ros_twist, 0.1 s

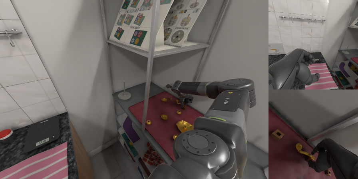R 168 -778 41, -22 2 -97, -26 -96 4, 11, tips 15 29 124, 15 64 126, 6 45 65, -10 42 57, -22 40 52. L 301 318 365, 8 -70 -71, -98 10 -20, 40, tips 15 -20 124, 21 -74 125, 4 -74 125, -12 -75 122, -27 -77 109. Base. Head -47 33. Camera 60 -66 583, 56 -61 -56, -73 -68 1

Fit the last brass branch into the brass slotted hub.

right_twist: {linear: {x: 0.000, y: 0.000, z: 0.000}, angular: {x: 0.00, y: 0.00, z: 0.00}}
right_gripper: {position: 0.011}
right_thumb: {thumb_x: 0.000, thumb_y: 0.000, thumb_z: 0.000}
right_index: {index_x: 0.005, index_y: -0.009, index_z: 0.000}
right_middle: {middle_x: 0.000, middle_y: 0.000, middle_z: 0.000}
right_ring: {ring_x: 0.006, ring_y: -0.012, ring_z: 0.003}
right_little: {little_x: 0.006, little_y: -0.010, little_z: 0.022}
left_twist: {linear: {x: 0.000, y: 0.000, z: 0.000}, angular: {x: 0.00, y: 0.00, z: 0.00}}
left_gripper: {position: 0.040}
left_thumb: {thumb_x: 0.000, thumb_y: 0.000, thumb_z: 0.000}
left_index: {index_x: 0.000, index_y: 0.000, index_z: 0.000}
left_middle: {middle_x: 0.000, middle_y: 0.000, middle_z: 0.000}
left_ring: {ring_x: 0.000, ring_y: 0.000, ring_z: 0.000}
left_little: {little_x: 0.000, little_y: 0.000, little_z: 0.000}
cmd_vel: {linear: {x: 0.000, y: 0.000}, angular: {z: 0.00}}
head: {pan: 0.00, tilt: 0.00}
